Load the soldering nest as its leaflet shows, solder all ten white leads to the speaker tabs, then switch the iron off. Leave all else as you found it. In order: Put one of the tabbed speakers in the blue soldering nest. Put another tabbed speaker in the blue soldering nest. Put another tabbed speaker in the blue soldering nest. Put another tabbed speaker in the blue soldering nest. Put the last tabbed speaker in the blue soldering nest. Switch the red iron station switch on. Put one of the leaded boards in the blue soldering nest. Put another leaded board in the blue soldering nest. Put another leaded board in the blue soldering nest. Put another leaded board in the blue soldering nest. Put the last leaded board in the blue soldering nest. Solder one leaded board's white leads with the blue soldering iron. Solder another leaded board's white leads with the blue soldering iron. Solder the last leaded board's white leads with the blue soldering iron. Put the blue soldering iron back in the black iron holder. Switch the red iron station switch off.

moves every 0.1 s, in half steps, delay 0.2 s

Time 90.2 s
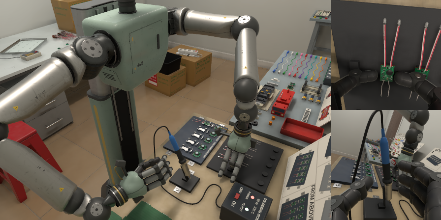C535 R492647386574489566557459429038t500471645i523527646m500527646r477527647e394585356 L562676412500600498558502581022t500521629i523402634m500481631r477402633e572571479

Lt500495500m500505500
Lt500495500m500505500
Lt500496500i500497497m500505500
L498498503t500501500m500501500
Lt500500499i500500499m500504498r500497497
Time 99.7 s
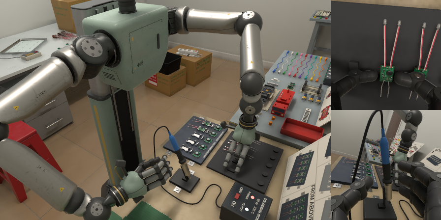C535 R492647386574489566557459429038t500471645i523527646m500527646r477527647e394585356 L569676422499600499559501581022t500521629i523398629m500481630r477397629e578569488

Lt500499500m500501500
Lt500495500m500505500
hold
Lm500505500
Lt500496500m500505500
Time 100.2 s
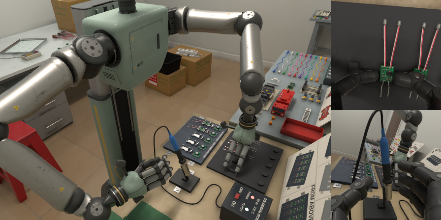C535 R492647386574489566557459429038t500471645i523527646m500527646r477527647e394585356 L569676422499600499559501581016t500518629i523398629m500484631r477397629e578569488

Lt500501499m500501499
Lt500499498i500503503m500504497r500504503
Li500506505r500506505
Lt500498499i500506505m500504499r500506505
Li500506505m500503500r500506505
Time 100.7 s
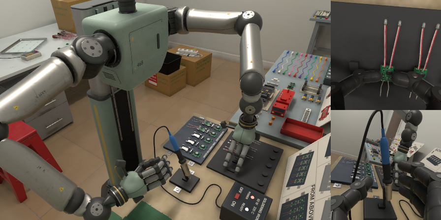C535 R492647386574489566557459429038t500471645i523527646m500527646r477527647e394585356 L569676422499600499559501581012t500517628i523400631m500487629r477400631e578569488

Li500506505r500506505
Lr500507505
Lt500498500i500501501m500504499
Lr500499499
hold
